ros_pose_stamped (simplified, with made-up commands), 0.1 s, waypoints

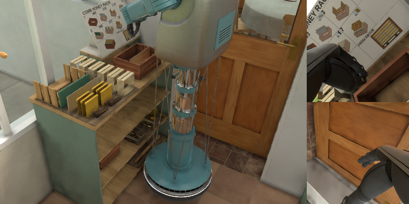R 60 -292 746, -85 -6 -52, 23 -93 -27, 96, tips 15 -12 123, 21 106 124, 4 106 125. L 474 -102 1027, 4 8 -100, -99 -9 -5, 0, tips 15 -41 123, 24 -50 125, 6 -50 125. Base. Camera -703 1311 1822, 47 -66 -58, -80 -59 3
right_pose: {position: {x: 0.0602, y: -0.2916, z: 0.7461}, orientation: {x: -0.855, y: -0.171, z: 0.485, w: 0.062}}
right_gripper: {position: 0.0960}
right_thumb: {thumb_x: 0.0150, thumb_y: -0.0120, thumb_z: 0.1231}
right_index: {index_x: 0.0212, index_y: 0.1057, index_z: 0.1242}
right_middle: {middle_x: 0.0041, middle_y: 0.1063, middle_z: 0.1253}
left_pose: {position: {x: 0.4743, y: -0.1025, z: 1.0271}, orientation: {x: -0.738, y: 0.674, z: 0.011, w: 0.044}}
left_gripper: {position: 0.0000}
left_thumb: {thumb_x: 0.0152, thumb_y: -0.0412, thumb_z: 0.1233}
left_index: {index_x: 0.0243, index_y: -0.0498, index_z: 0.1250}
left_middle: {middle_x: 0.0064, middle_y: -0.0500, middle_z: 0.1250}
base: {forward: 0.0000, left: 0.0000, turn_left: 0.000}

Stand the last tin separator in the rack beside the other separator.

right_pose: {position: {x: 0.0595, y: -0.2918, z: 0.7462}, orientation: {x: -0.856, y: -0.175, z: 0.483, w: 0.061}}
left_pose: {position: {x: 0.4704, y: -0.0805, z: 1.0271}, orientation: {x: -0.738, y: 0.674, z: 0.010, w: 0.044}}
left_gripper: {position: 0.0009}
left_thumb: {thumb_x: 0.0152, thumb_y: -0.0413, thumb_z: 0.1230}
left_index: {index_x: 0.0238, index_y: -0.0498, index_z: 0.1250}
left_middle: {middle_x: 0.0063, middle_y: -0.0506, middle_z: 0.1248}
